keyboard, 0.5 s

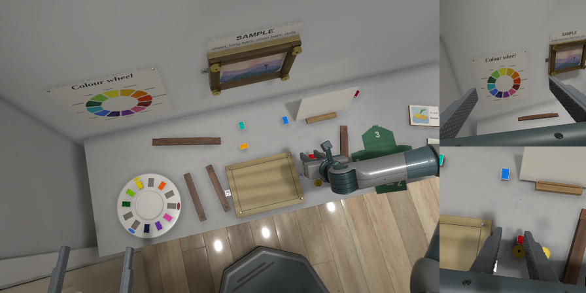R 314 1132 251, -9 89 45, 98 1 19, 38. L -259 730 -48, 2 21 98, 100 -6 -1, 128. Base. Camera 2000, 0 97 24, 100 0 0

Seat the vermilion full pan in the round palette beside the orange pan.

R> d10 f16 w5 e1
